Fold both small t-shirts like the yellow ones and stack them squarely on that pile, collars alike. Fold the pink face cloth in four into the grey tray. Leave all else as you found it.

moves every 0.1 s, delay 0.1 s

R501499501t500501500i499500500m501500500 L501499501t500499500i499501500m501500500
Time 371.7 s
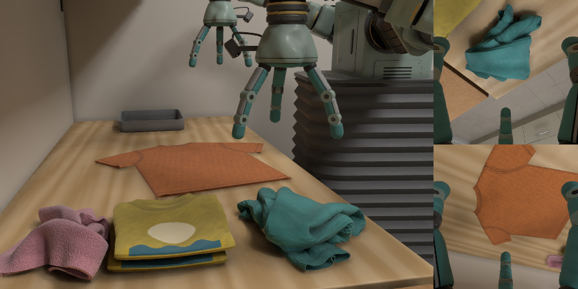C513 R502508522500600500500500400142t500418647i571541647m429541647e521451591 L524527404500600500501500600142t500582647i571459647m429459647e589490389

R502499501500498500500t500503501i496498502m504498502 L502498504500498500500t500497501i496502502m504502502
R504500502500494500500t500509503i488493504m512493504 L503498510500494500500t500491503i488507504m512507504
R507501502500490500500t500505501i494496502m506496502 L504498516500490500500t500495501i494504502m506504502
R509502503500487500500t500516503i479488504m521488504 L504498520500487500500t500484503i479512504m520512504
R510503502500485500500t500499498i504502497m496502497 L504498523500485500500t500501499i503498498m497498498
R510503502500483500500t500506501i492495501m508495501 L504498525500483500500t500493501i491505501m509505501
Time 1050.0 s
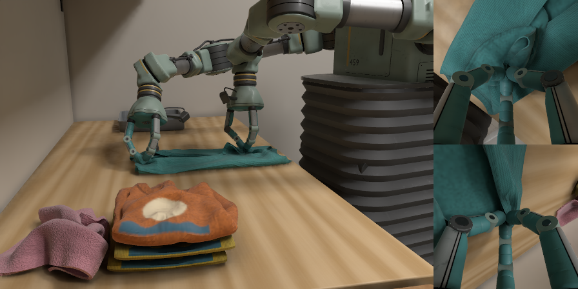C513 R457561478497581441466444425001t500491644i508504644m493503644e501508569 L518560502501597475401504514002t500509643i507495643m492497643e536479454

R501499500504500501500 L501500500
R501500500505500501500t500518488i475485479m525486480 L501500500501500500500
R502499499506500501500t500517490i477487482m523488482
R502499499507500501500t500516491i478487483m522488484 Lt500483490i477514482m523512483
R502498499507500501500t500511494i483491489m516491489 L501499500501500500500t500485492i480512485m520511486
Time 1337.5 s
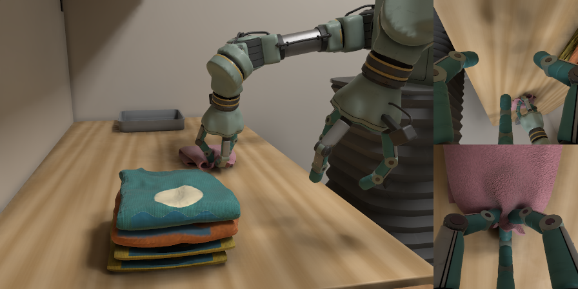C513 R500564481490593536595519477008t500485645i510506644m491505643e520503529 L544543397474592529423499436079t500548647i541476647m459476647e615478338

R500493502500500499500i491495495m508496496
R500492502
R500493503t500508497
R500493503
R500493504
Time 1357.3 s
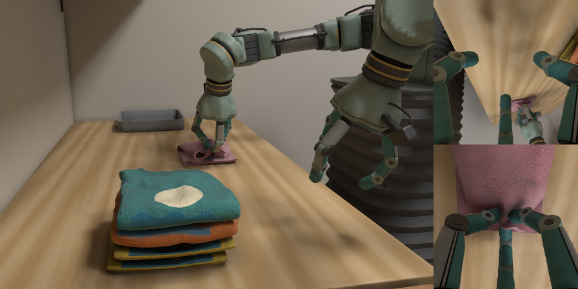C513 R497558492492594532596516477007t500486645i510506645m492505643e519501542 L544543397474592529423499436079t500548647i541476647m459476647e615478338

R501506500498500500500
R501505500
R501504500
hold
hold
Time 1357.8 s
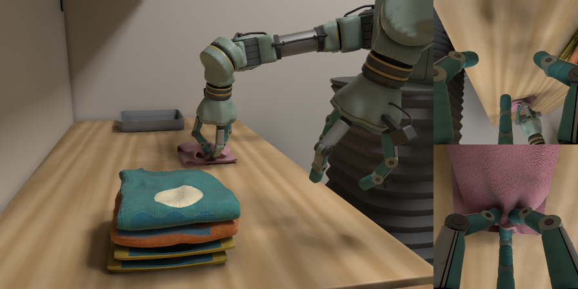C513 R497561492492595530596516476007t500486645i510506645m492505643e520504542 L544543397474592529423499436079t500548647i541476647m459476647e615478338

hold
R501499500498500500500m508495496
R501499500497500500500t500505498i494497496m504498498
R501499500496500499500t500498500i502501500m496502501
R501499500496500499500t500494501i507504502m491505503
R502499499496500499500t500491501i510506502m488507503
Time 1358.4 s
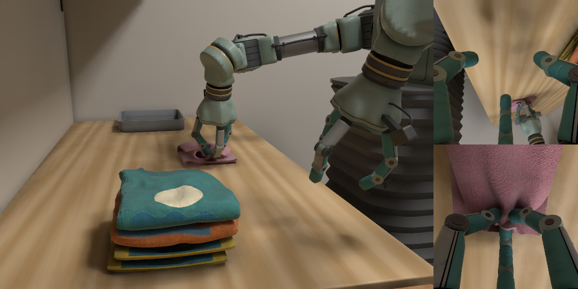C513 R497562492492596528596515476009t500485646i511507645m491506644e520505543 L544543397474592529423499436079t500548647i541476647m459476647e615478338

R502499499495500499500m492505502
R502499499495500499500t500493501i510505501m493504501
R501499500495500499500t500496500i506503500
R501498500496500499500t500496500i507504500m495502500
R501498500496500499500t500496500i506504500m496502500
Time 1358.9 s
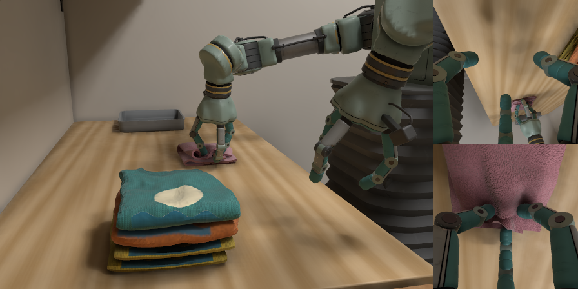C513 R497562491494597522596512475034t500475647i523513647m479512647e521507546 L544543397474592529423499436079t500548647i541476647m459476647e615478338

R502499499496500498500t500495500i507504500m496502500
R501499499496500498500t500496500i504503500m496502500
R501499499496500499500t500496500i501501500m496502500
R501499500495500499500t500495500i501501500m496503500
R502499499495500499500t500495500m497502500
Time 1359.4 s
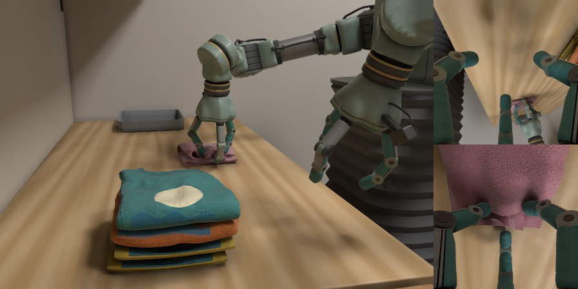C513 R498562490496599516596508475047t500469646i529517647m473515647e521508547 L544543397474592529423499436079t500548647i541476647m459476647e615478338

R501499500495500499500t500494500i502501500m496502500
R501499500496500499500t500494500i502501500m497502500
R501499500496500499500i502501500e503510502
Ri502501500
hold
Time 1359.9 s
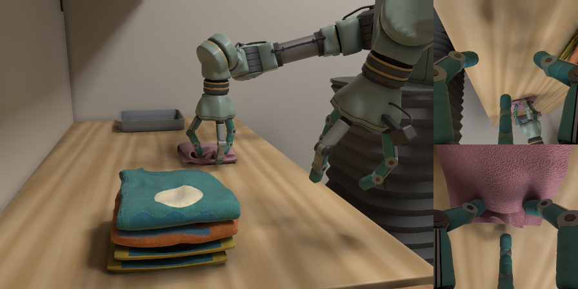C513 R498562489497600509596505474058t500461646i531518646m468518647e522512550 L544543397474592529423499436079t500548647i541476647m459476647e615478338

Ri501501500
Rt500502500i495498499m505497499
Rt500508499i489494497m511494497
Rt500513497i484491495m516490494
Ri488493496m512493496
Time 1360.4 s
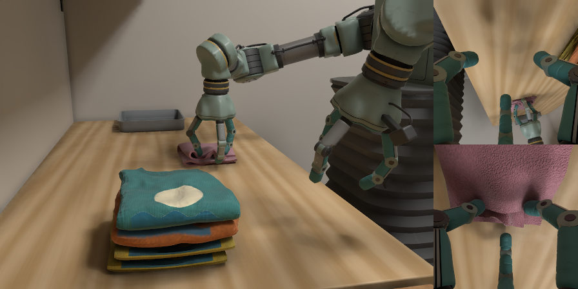C513 R498562489498600508596505474051t500463646i528516646m472516646e523512550 L544543397474592529423499436079t500548647i541476647m459476647e615478338

Rt500506499i493496499m506496499
R501496500499500500500t500500501i500500501m499501501
R501493499t500497502i506504503m493504503
R501490498498500499500t500489502i515509503m485509503
R501488499497500499500t500496502i509505503m491505503
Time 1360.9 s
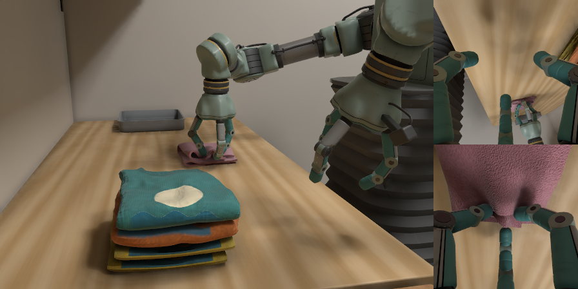C513 R498561489498600508596504474032t500472645i519511644m481511643e522512550 L544543397474592529423499436079t500548647i541476647m459476647e615478338

R501487499497500499500t500491501i512507502m488507502
R501485500497500499500t500498500i504502501m496503501
R501485501497500499500t500494500i506504500m494504500
R501484502t500498500i502501500m498501500
R500484504498500500500t500496500i504502500m496502500
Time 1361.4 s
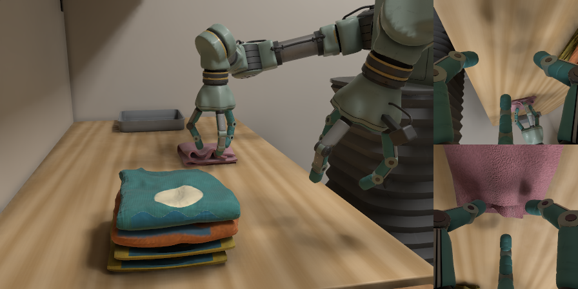C513 R498556488499600504597502474059t500462647i532519647m468519647e522509551 L544543397474592529423499436079t500548647i541476647m459476647e615478338

R499483505498500500500m498501500
R498484507m498501500
R499485509t500498500i502501500m498501500
R498486511499500500500t500499500
R498486512
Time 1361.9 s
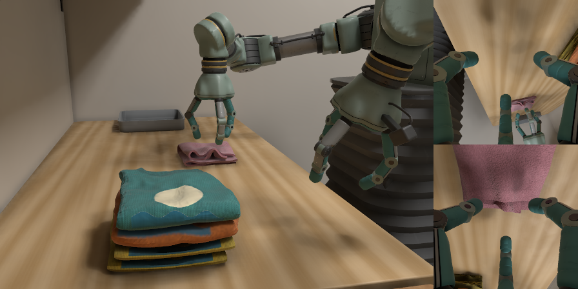C513 R498550490499600502597501474067t500458647i536521647m464521646e521504554 L544543397474592529423499436079t500548647i541476647m459476647e615478338

R497488512499500499500
R497489511499500499500t500499500
R497491511
R498492511499500500500
R499494508
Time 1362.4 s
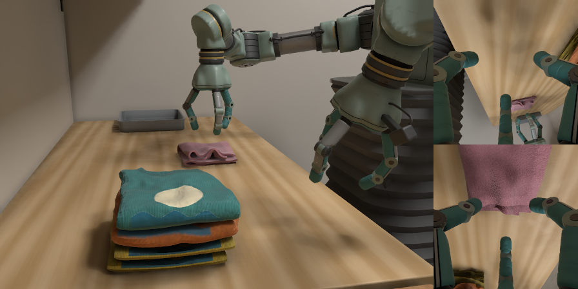C513 R496545494500600500597500474069t500457647i537521647m463521646e522501558 L544543397474592529423499436079t500548647i541476647m459476647e615478338

hold
hold
hold
R500503502500501500500i499500500
R500507504
R501512506500502500500t500506499i492495499m508495499
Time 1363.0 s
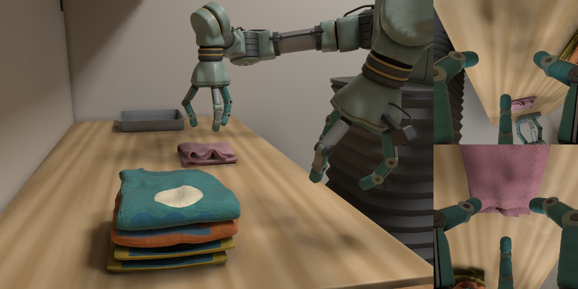C513 R496544496500600500597500474069t500457647i537521647m463521646e522500559 L544543397474592529423499436079t500548647i541476647m459476647e615478338

R501514506500503500500t500503500i498498500m503498500
R501516506500503500500t500505499i494496499m506496499
R500516506500503500500t500511498i487493497m512493497e504517502
R500515506t500501500i498499500m502499500e504516502
R500512505500502500500t500498501i504502501m496502501e504514502
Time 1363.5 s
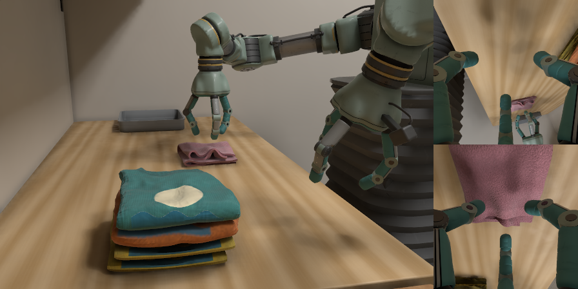C513 R496551498500600500595500470053t500464645i529516646m471517645e523505561 L544543397474592529423499436079t500548647i541476647m459476647e615478338

R501507504e502509500
Ri505503501
hold
hold
hold
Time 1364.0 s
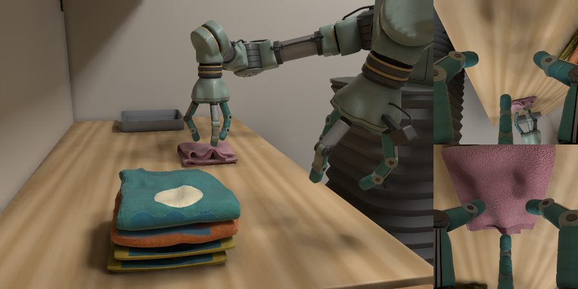C513 R496554499500600500595500469059t500462646i533519647m467519646e524509562 L544543397474592529423499436079t500548647i541476647m459476647e615478338

R501500501
R501503501
R501505501
R500506501
R500506501
R501506501
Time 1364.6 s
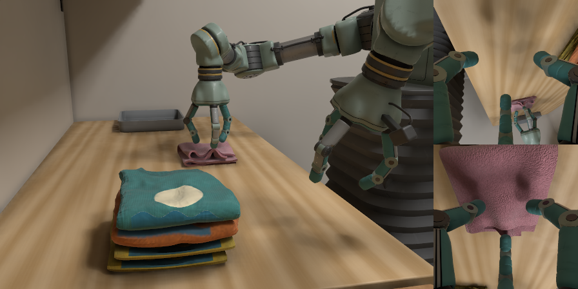C513 R495556499500600500595500469059t500462646i533519647m467519646e525510562 L544543397474592529423499436079t500548647i541476647m459476647e615478338

R501506500
R501506500
R501506501
R501506501
R501507501
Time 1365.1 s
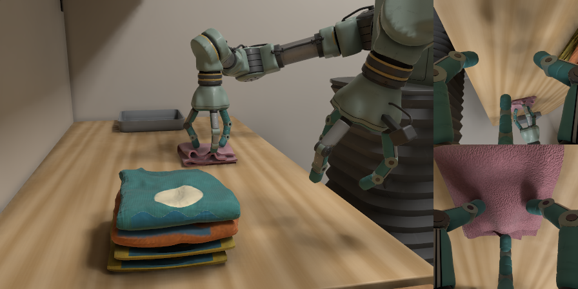C513 R496559499500600500595500469059t500462646i533519647m467519646e525512561 L544543397474592529423499436079t500548647i541476647m459476647e615478338

R501507501
R501507501
R501506501
R501506501
R501506501500500501500
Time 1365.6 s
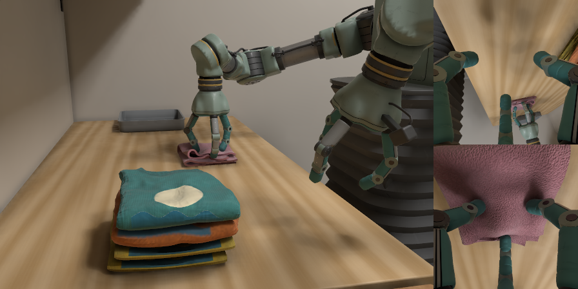C513 R496562499500600500595500469059t500462646i533519647m467518646e526514561 L544543397474592529423499436079t500548647i541476647m459476647e615478338

R501506501
R501498501
hold
hold
Rm500501501
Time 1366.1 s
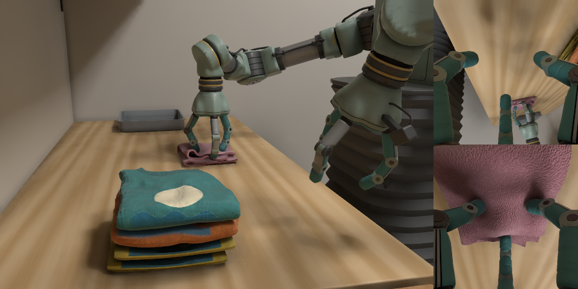C513 R495562499499600500595501469060t500462646i533519647m467519646e526515561 L544543397474592529423499436079t500548647i541476647m459476647e615478338

hold
hold
R502500501499501500500
R503500501499504500500
R505500501499507500500t500499501
R506501500500509500500
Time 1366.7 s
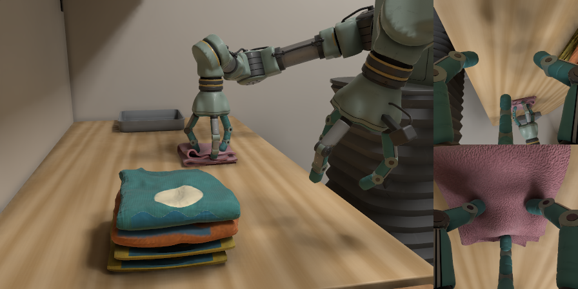C513 R496562499499600500594500466060t500462646i533518647m467519647e526515562 L544543397474592529423499436079t500548647i541476647m459476647e615478338

R507501500500509500500m499501500
R508501500500509499500t500501500
R508500501500510499500m499501499
R508500501500510499500i500502500
R508501501500510500500
